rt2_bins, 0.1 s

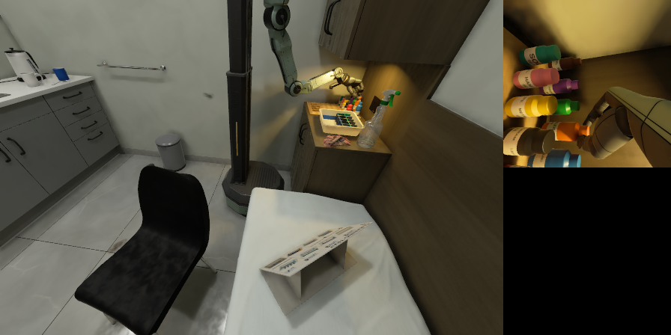R 735 259 952, 60 -40 -69, 67 72 18, 7, tips 19 38 149, 21 74 150, 8 53 81, -14 48 72. Base. Camera 164 -1278 1375, -11 78 -62, 99 17 3

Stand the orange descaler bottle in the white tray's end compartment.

0 125 127 142 130 128 126 255 128 128 128 128 128 128 128 128 127 128 128 128 128 128 128
